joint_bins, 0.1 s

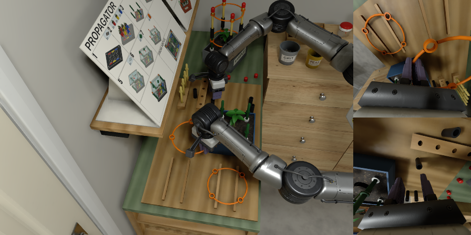R joints 111 52 -122 92 103 -75 27, 557 -364 132, 0 0 -100, 12 -99 0, 38. L joints 90 -3 -80 49 83 -97 91, 639 -48 181, 0 0 -100, 64 -77 0, 7. Torso joints 253. Base. Camera 726 545 1093, 1 -63 -77, -100 7 -7

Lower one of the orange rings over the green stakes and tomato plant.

124 128 127 126 127 131 130 103 130 127 129 132 129 125 120 0 129 128 128 128
